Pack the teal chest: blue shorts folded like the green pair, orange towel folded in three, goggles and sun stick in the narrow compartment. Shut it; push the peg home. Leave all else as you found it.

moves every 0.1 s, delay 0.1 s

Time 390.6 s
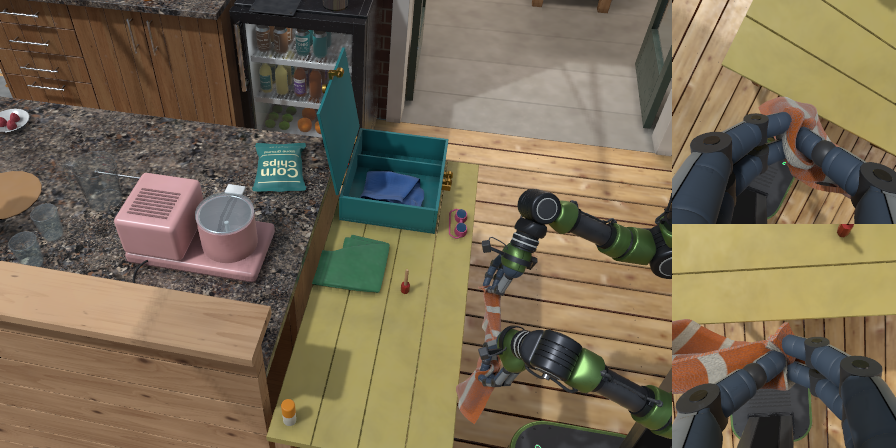C546 R593811500470595506516499599000t500492644i512507647m488508646e694785507 L581811439470595506482488598000t500515644i512498646m488499645e680784393

R508514499 L507513499
hold
hold
R500500500
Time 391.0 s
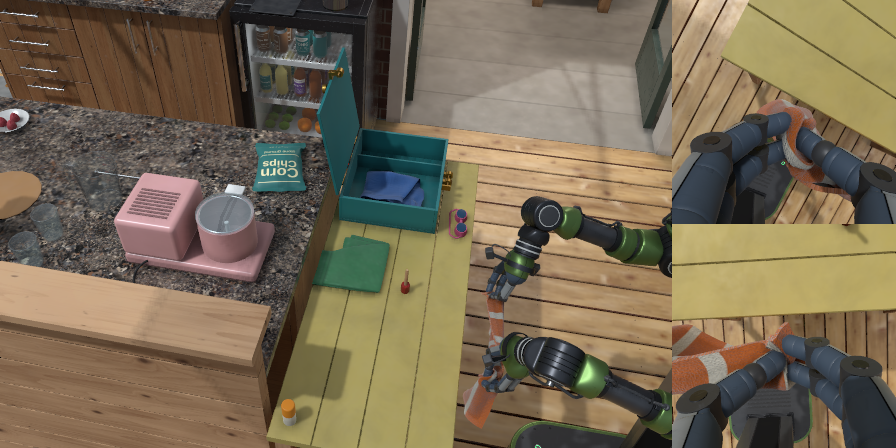C546 R595815500469595506516499599000t500493644i512507647m488508646e698785506 L583815439470595506480487597000t500515644i512498646m488499645e683783392

hold
hold
hold
hold
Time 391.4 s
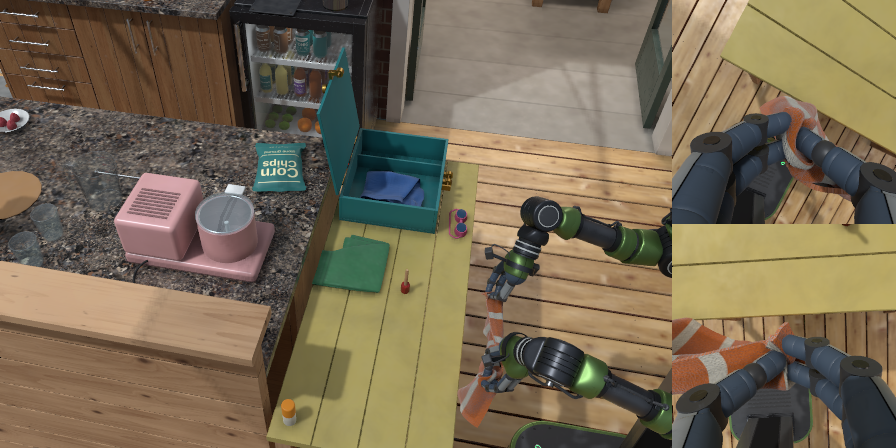C546 R595815500470595506516499599000t500493644i512507647m488508646e698785506 L583815439470595506480487597000t500515644i512498646m488499645e683783392

R501501500 L501501500
R501505500e499506500 L501505500e500506500
R501512500e499513500 L501513500e500513500
R501520500e499521500 L501520500e500521500
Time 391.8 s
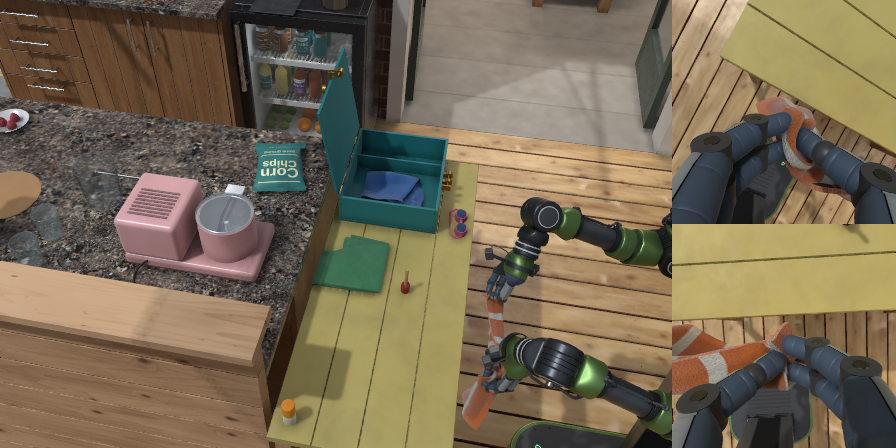C546 R595816500469595506516499599000t500493644i512507647m488508646e698785506 L583816439470595506480487597000t500515644i512498646m488499645e683783392

R501527500e500525500 L501527500e500524500
R501531500e501526500 L501531500e501526500
R501530500e500526500 L501530500e501526500
R501527500e500526500 L501527500500500500500e500526500
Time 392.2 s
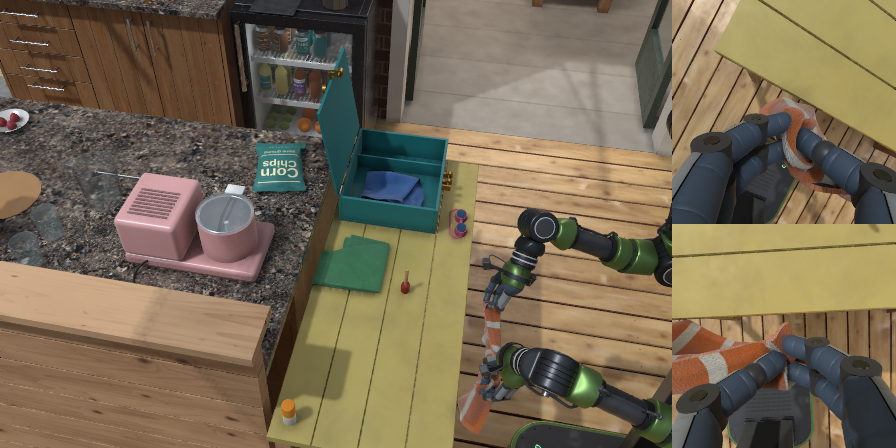C546 R595826500470595506517499599000t500493644i512507647m488508646e698793506 L583826439470595506480487597000t500515644i512498646m488499645e684791392

R501527500e500526500 L501526500e500526500
R501526500e499526500 L501526500e500526500
R501525500e499526500 L501526500e500526500
R501525500e499526500 L501526499e500526500
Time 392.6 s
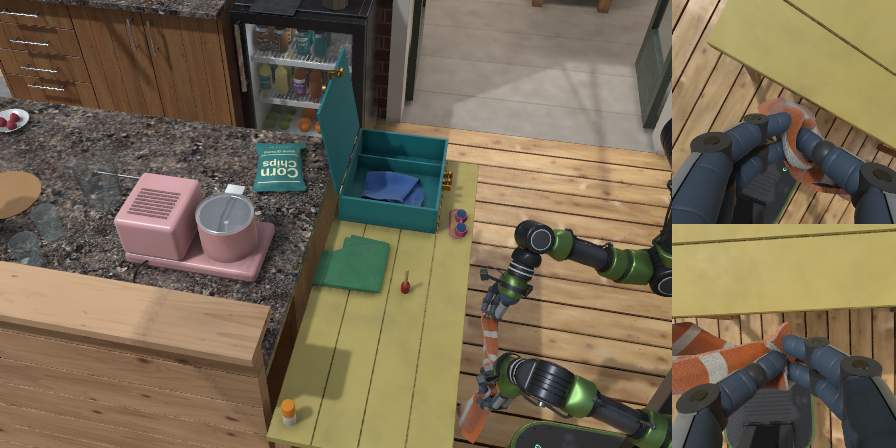C546 R595836500470595506516499599000t500493644i512507647m488508646e699802506 L583835439470595506480487597000t500515644i512498646m488499645e684800392

R501525500e499526500 L501525499e500526500
R501525500e499526500 L501525499e500526500
R501525500e499526500 L501524500e499526500
R501522500e498526500 L501522500e499526500
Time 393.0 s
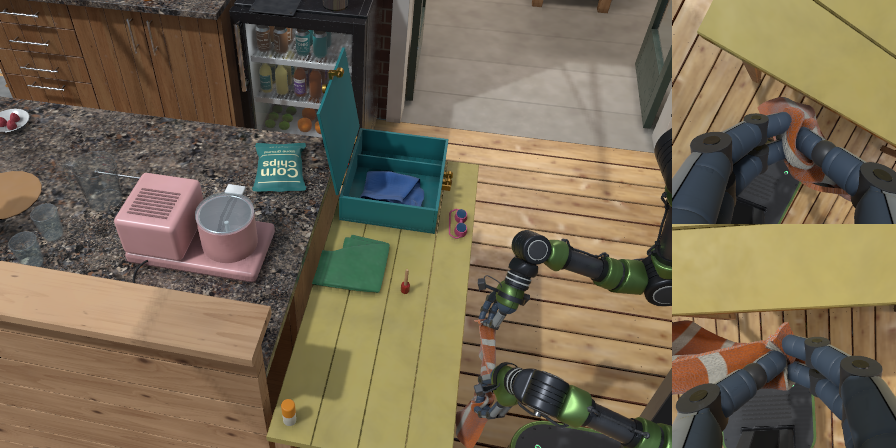C546 R595844500470595506516499599000t500493644i512507647m488508646e699811506 L583844439470595506480487597000t500515644i512498646m488499645e684809392

R500517500e497525501 L500517500e498525501
R500510500e497517501 L500510500e498517501
hold
hold
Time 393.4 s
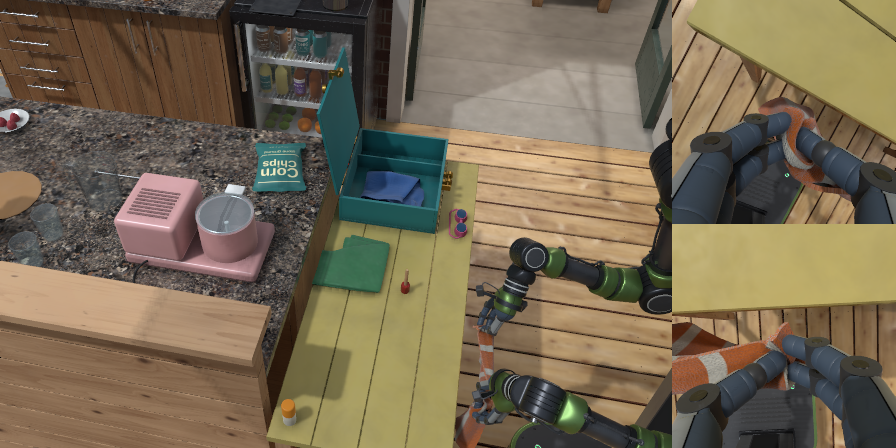C546 R595850500470595506516499599000t500493644i512507647m488508646e698819506 L583850439470595506480488597000t500515644i512498646m488499645e683818392

hold
hold
hold
R493501501500500499500 L492501502500499499500
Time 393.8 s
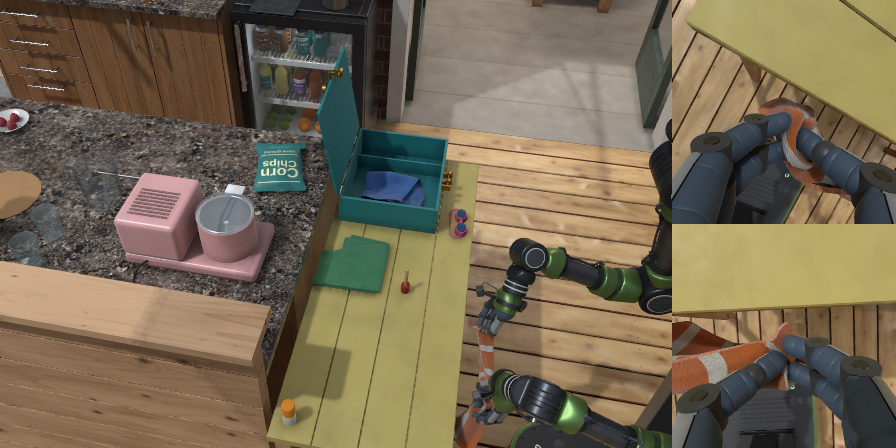C546 R595850500470595506516499599000t500493644i512507647m488508646e698820506 L583850439470595506480487597000t500515644i512498646m488499645e683818392

R484502503 L484502504
R475503505500500498500 L476504505500498499500
R472504506 L472505505500498498500
R470504506500500498500 L470505506501498498500
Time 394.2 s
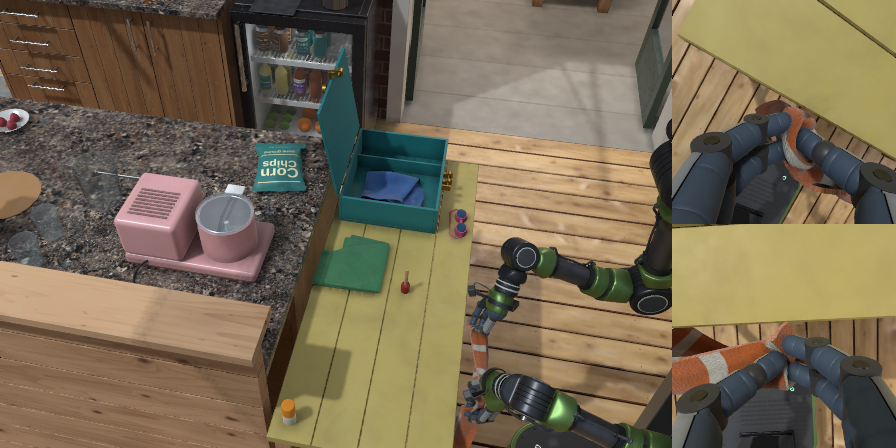C546 R589851501471596506516499599000t500493644i512507647m488508646e693821507 L577851440471595506478488597000t500515644i512498646m488499645e678819394

R470504507 L469503507501498498500
R468504507500501498500 L469503507500497498500
R467503507 L468503507500497498500
R466503507499500498500 L466503507500497498500
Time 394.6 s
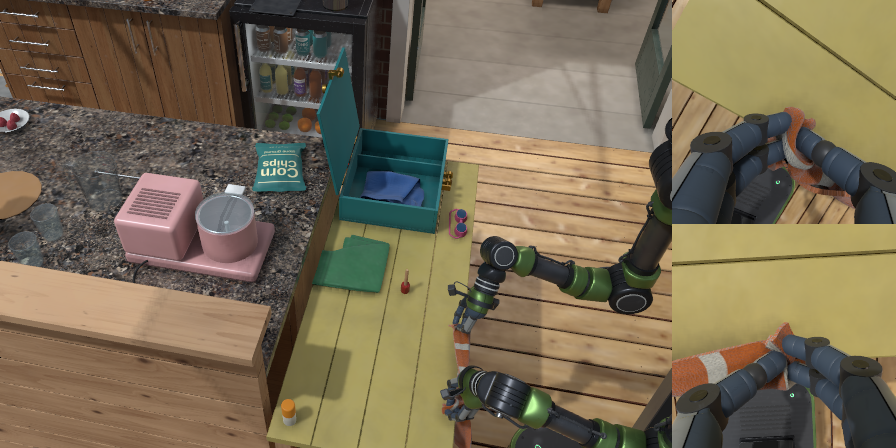C546 R578853503474596506517499599000t500493644i512507647m488508646e681821508 L566853442473596505475488596000t500515644i512498646m488499645e667821397

R465502508499500498500 L465503507501498498500
R464502508499501498500 L464502507500498498500
R463501508500501498500 L463501507500498498500
R463501508499501498500 L463500508500498498500
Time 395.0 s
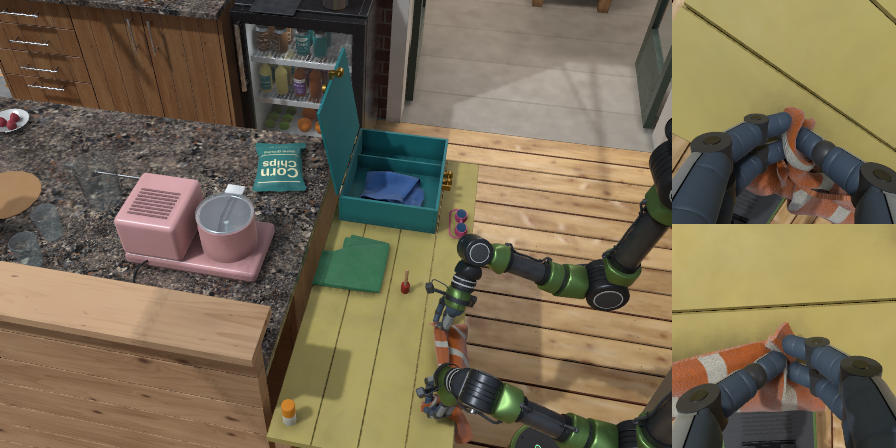C546 R566854506476597505517499599000t500493644i512507647m488508646e667820510 L554854445476597505472489595000t500515644i512498646m488499645e655821401

R463501508499501498500 L463500508500498498500
R463500508499501498500t500524486 L463500508500498497500
R463500508500501497500 L462500508500497497500
R463500508500501497500 L462501508
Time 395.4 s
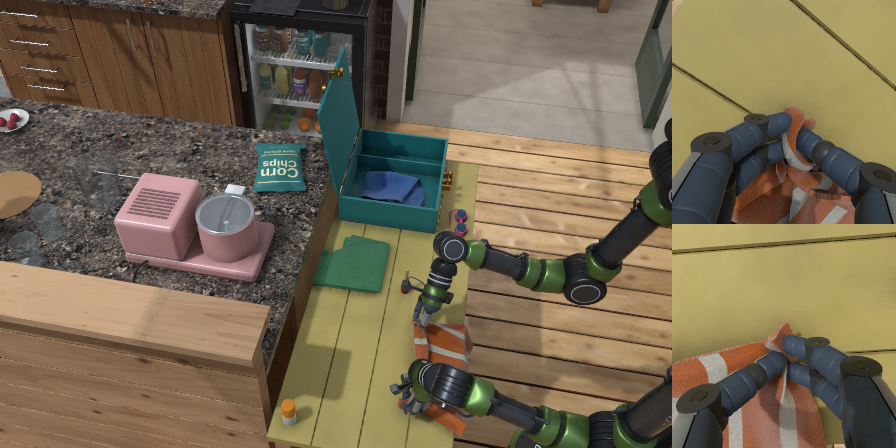C546 R553855509479598504518500598000t500493644i512507647m488508646e653817512 L540854447480598504469490594000t500515644i512498646m488499646e641819405

R463501508499502498500 L463501508500498498500
R463501508499502498500 L464501507500498498500
R464502507499501498500 L464501507500498497500
R465502507499500497500 L465502507500498497500
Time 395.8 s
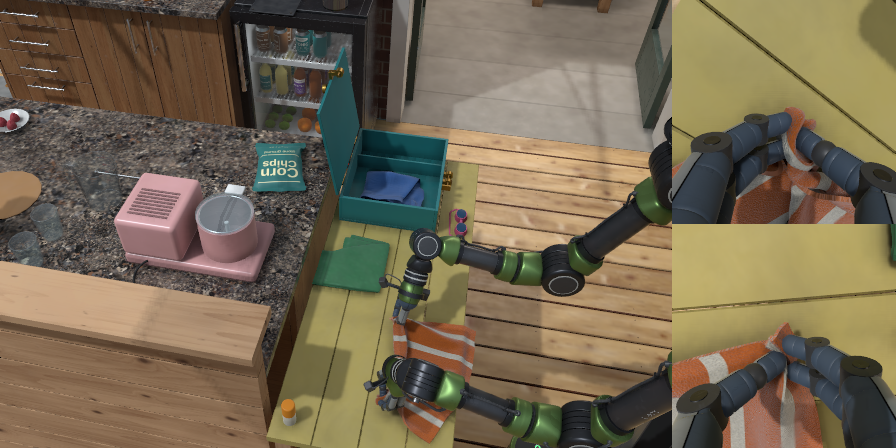C546 R539855511483599504520500598000t500493644i512507647m488508646e639811514 L527855450483598503466491594000t500515644i512498646m488499646e627815409

R466503507499500497500 L466502507500498496500
R467503507499500496500 L467503507499498496500
R468503507499501496500 L468503506499497496500
R469503507499500496500 L470504506499498497500
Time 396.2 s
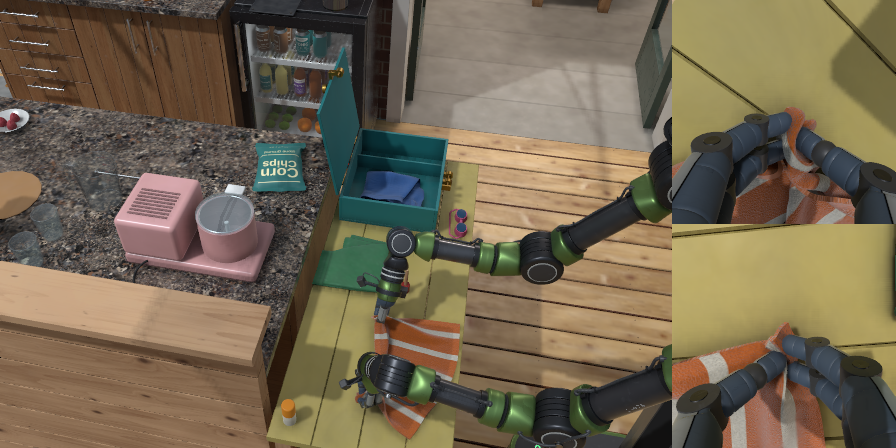C546 R527857514488599502519500598000t500493644i512507647m488508646e625802516 L515857452488599502463493593000t500515644i512498646m488499646e614808412

R471504506500500497500 L471504506500498497500
R473504506500500497500 L473504506500498497500
R477504505 L476503505500498497500
R486501503 L485502503
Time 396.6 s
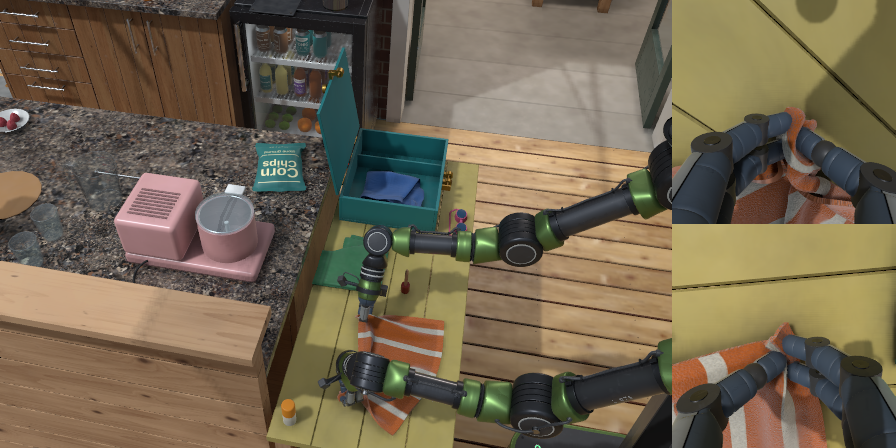C546 R516859516492600502520500598000t500493644i512507647m488508646e610788519 L504859454492600502461495592000t500515644i512498645m488499646e601799415

R495500501500500499500 L493500501
hold
hold
R503498500
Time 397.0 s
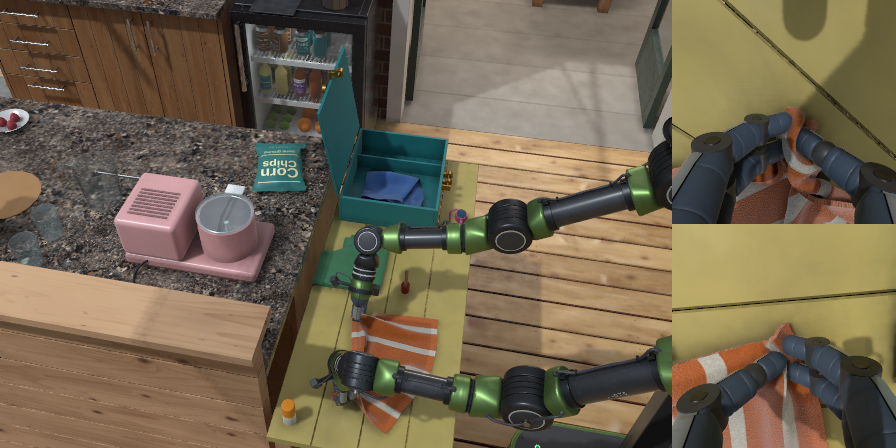C546 R513859516494600502520500598000t500493644i512507647m488508646e603778520 L501859455493600501460496592000t500515644i512498645m488499646e596794416

hold
hold
hold
hold
R504497499
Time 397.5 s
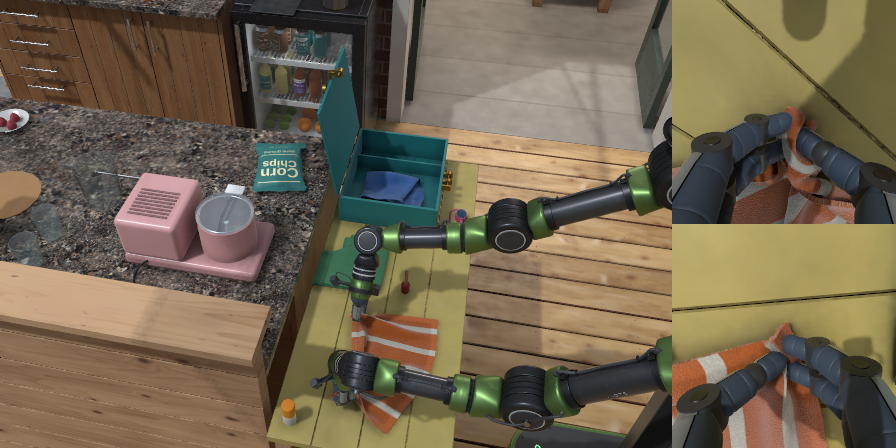C546 R513859517494600502520500598000t500493644i512507647m488508646e603778520 L501859455493600502460496592000t500515644i512498645m488499646e596794416

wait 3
R503499500
hold
Rt500520488i500481489m500482491 Lt500479490i500514492m500515491
Rt500504496i500497495m500497496 Lt500494497i500497498m500497498
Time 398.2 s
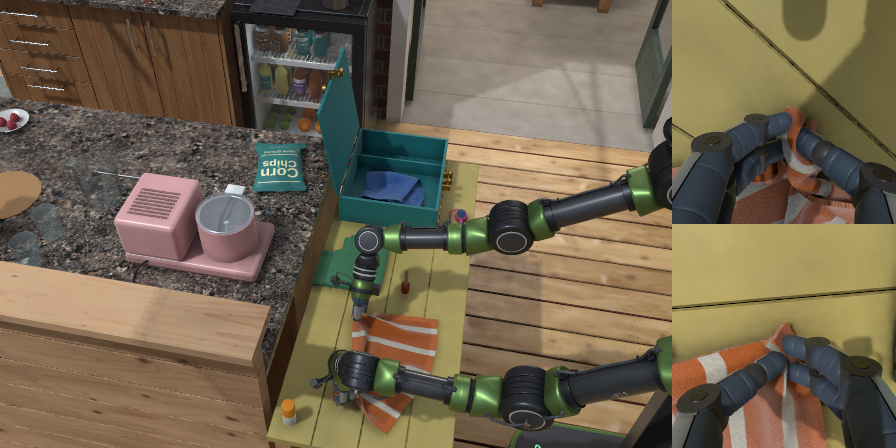C546 R514859516494600502520500598000t500493644i512507647m488508646e603779520 L501859455493600502460496592000t500515644i512498645m488499646e596794416

Rt500484501i500515499m500514500 Lt500512501i500479501m500476501
Rt500477502i500521499m500521500 Lt500519502i500472501m500470501
Rt500475503i500523501m500522502 Lt500523503i500471501m500469501
Rt500487502i500513501m500512501 Lt500513501i500483500m500484500
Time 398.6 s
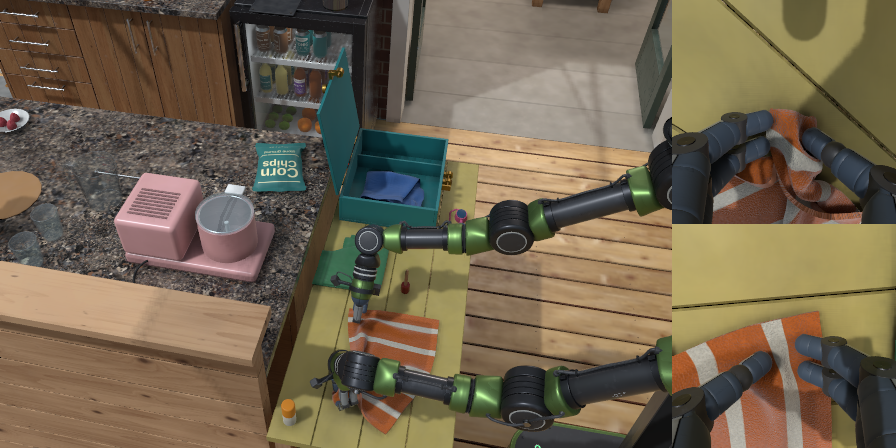C546 R514859517494600502520500598027t500477645i512521646m488522646e603779520 L501859455493600502460496592032t500527645i512478646m488477647e596794416

Rt500496500i500505500 Lt500504500i500493500m500494500
hold
Ri500499500
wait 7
R503496501 L501496499500501500500
R503492504 L500492497500503500500
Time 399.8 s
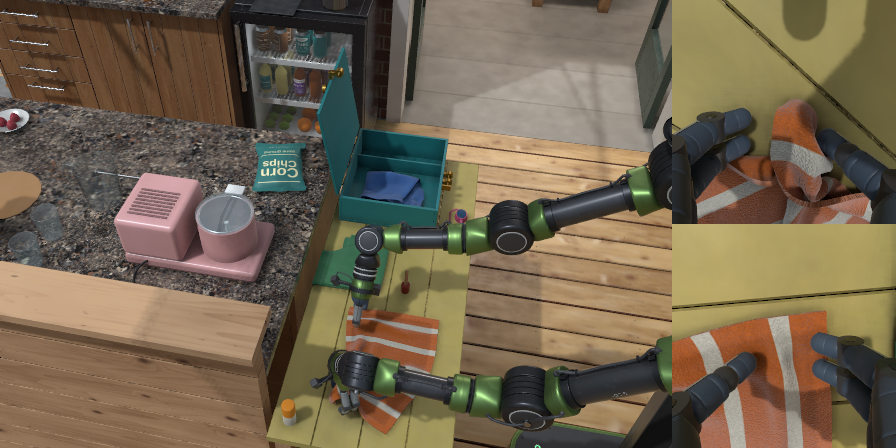C546 R514859516494600502520500598042t500470645i512529647m488529647e604779520 L501859455493600502460496592051t500535645i512467646m488467647e596794416

R504489506499500501500 L499487496499504500500
R504486507 L499484495499505501500
R505485507500500502500 L499482494499506501500
R507483506 L501481493500507502500
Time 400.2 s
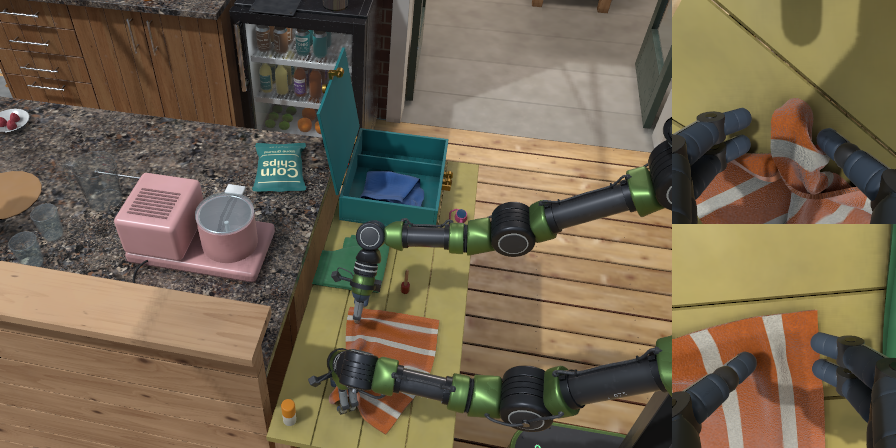C546 R514856518493600501520500598042t500470645i512529647m488529647e605782521 L501856454493600501464496593051t500535645i512467646m488467647e595793416

R510483506501500502500 L502481493500507502500
R512482505500500502500 L503481492500507502500
R513483504500500502500 L503482492500507502500
R515483503500500502500 L504482491500507502500
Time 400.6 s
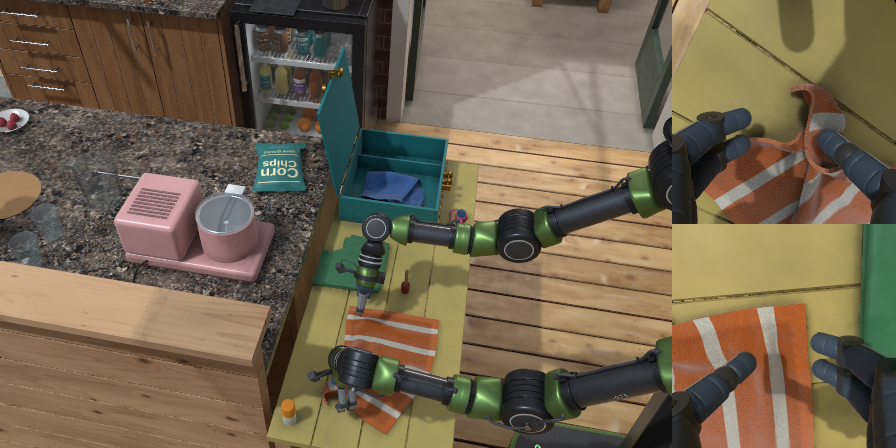C546 R516851520491600502520500598042t500470645i512529647m488529647e611788521 L501849452491600502472496596051t500535645i512467646m488467647e596794414

R517484502501500502500 L505483492500506502500
R518484501501500502500 L506484492500506502500
R518485500500500502500 L507486492499506502500
R518486499500500502500 L507487492499505502500
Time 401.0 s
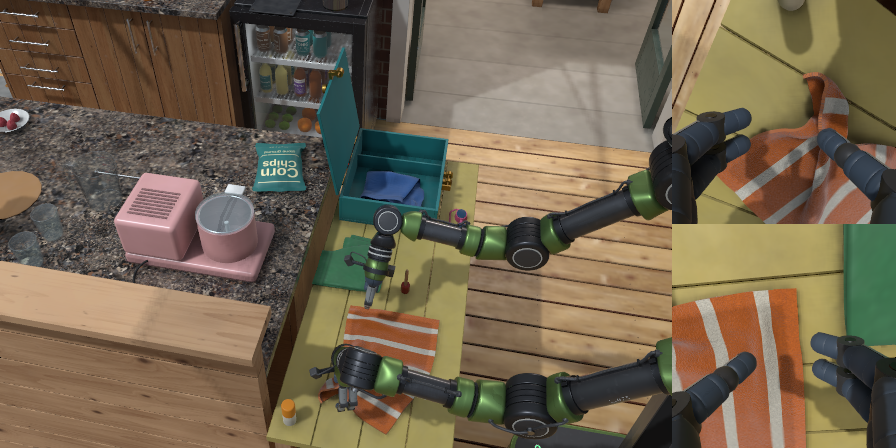C546 R522845522488599502520500598042t500470645i512529647m488529647e617795521 L502844449488599502479495598051t500535645i512467646m488467647e597796413

R515489498 L505490493500504502500
L504494496
L502497498500501500500
hold
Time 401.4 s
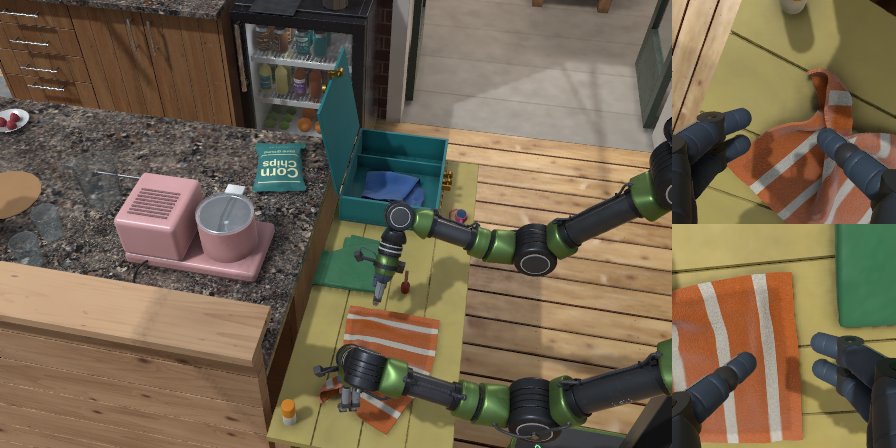C546 R526841521486599502520501598042t500470645i512529647m488529647e622799520 L503840447486599503485495599051t500535645i512467646m488467647e598797411

R501500500 L501499500
hold
hold
hold
R500500500
